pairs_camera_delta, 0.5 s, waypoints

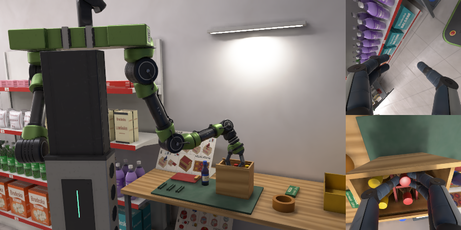R 341 296 1575, -3 98 19, -88 -12 45, 13, tips 0 -15 145, 12 15 146, -12 16 147. L -577 283 1565, -1 74 67, 6 67 -74, 59, tips 0 39 145, 12 -38 146, -12 -38 146. Base. Camera 1487, -3 -99 -16

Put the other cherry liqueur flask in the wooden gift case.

R: position x=+1 y=-15 z=-3 grip=+9 thumb thumb_x=+0 thumb_y=-3 thumb_z=+0 index index_x=+0 index_y=+4 index_z=+0 middle middle_x=+0 middle_y=+4 middle_z=+0 | L: grip=+1 thumb thumb_x=+0 thumb_y=+0 thumb_z=+0 index index_x=+0 index_y=+0 index_z=+0 middle middle_x=+0 middle_y=+0 middle_z=+0
